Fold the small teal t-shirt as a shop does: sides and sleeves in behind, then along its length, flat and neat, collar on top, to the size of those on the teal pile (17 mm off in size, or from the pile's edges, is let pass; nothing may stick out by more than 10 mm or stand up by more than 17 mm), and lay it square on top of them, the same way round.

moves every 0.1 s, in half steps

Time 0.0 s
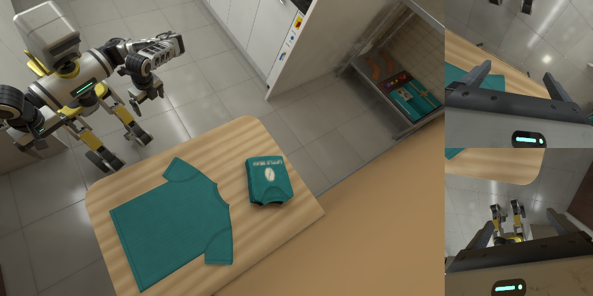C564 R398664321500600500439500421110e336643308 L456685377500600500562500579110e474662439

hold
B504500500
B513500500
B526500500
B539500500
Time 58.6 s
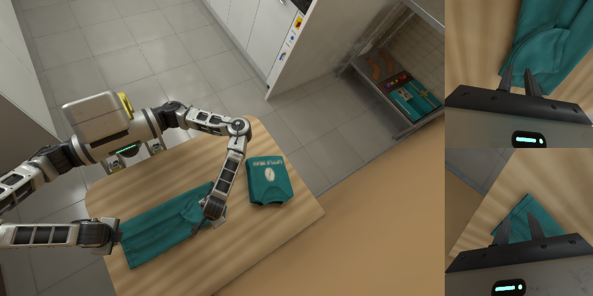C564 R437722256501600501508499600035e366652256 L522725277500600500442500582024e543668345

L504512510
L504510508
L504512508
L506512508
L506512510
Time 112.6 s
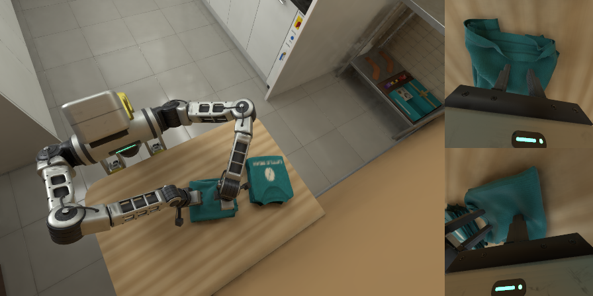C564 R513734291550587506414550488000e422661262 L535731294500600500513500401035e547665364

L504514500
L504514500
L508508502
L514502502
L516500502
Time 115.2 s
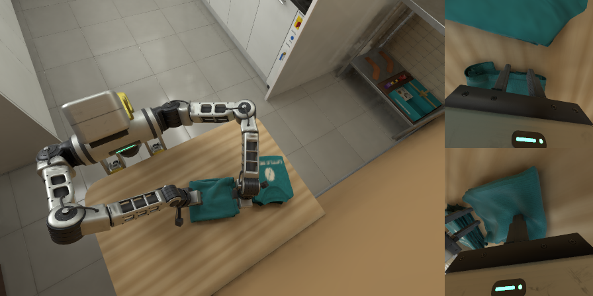C564 R513734291550587506414550488000e422661262 L553734296500600500513500401035e550671368

L516490502
L512478502
L502462504
L490452506
L472446509
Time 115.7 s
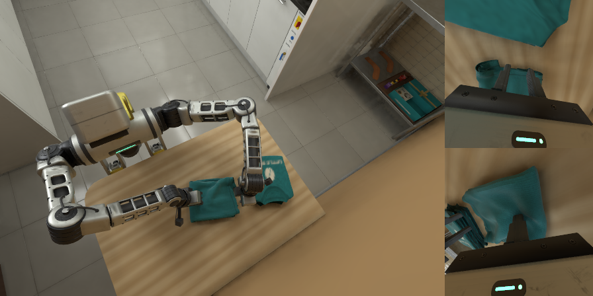C564 R513734291550587506414550488000e422661262 L555726297501600500513500401035e550669369

L454444513
L444452516
L446464516e492480512
L466480509
hold
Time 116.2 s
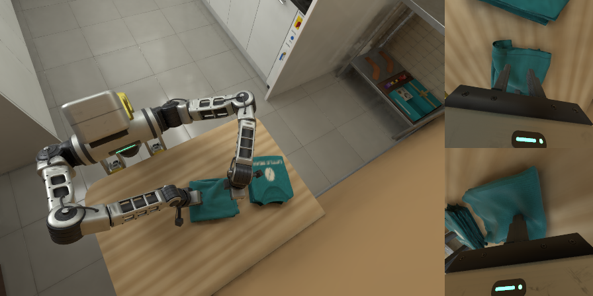C564 R512734291550587506414550488000e422662262 L543715301501600500513500401035e548664373

hold
hold
L498508502
L494516504
L490520508
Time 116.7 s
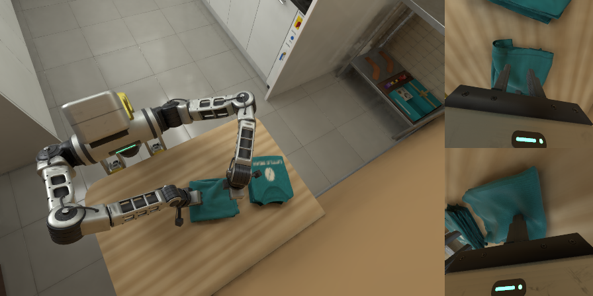C564 R513734291550587506414550488000e422661262 L542717302501600500513500401035e548665373

L488522512
L486526516
L484530516
L482530517500502502500
L484530516
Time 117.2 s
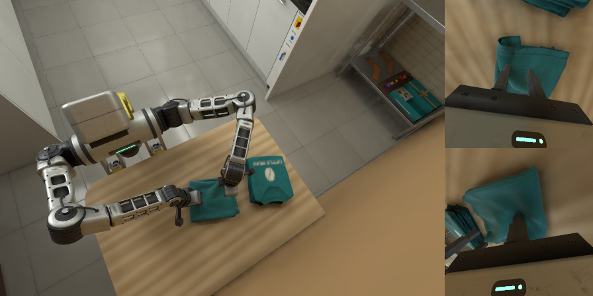C564 R513734291550587506414550488000e422661262 L537724306500600500512500401035e549668377

L486530514
L488528510
L494526506
L498524504
L498520502
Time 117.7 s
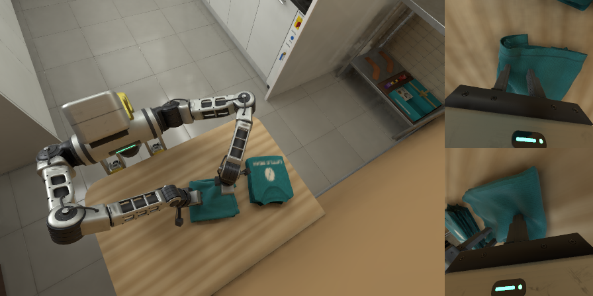C564 R513734291550587506414550488000e422661262 L535732308500600500512500401035e550671379

L500516500
L508512500
L516506500
L520502499
L520500499
